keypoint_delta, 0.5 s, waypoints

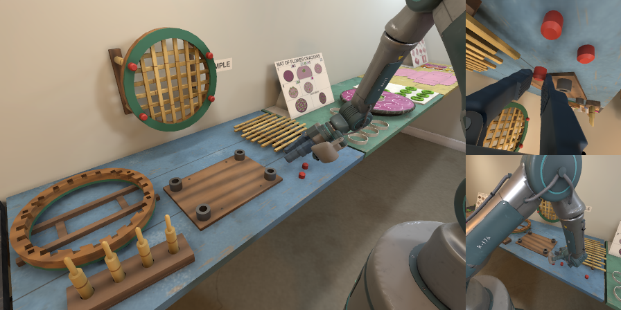R 199 462 707, -75 66 3, -5 -1 -100, 21. Base. Camera 516, 0 54 84, 100 0 0

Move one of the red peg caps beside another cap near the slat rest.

R507528499501500492502500508 B500500500
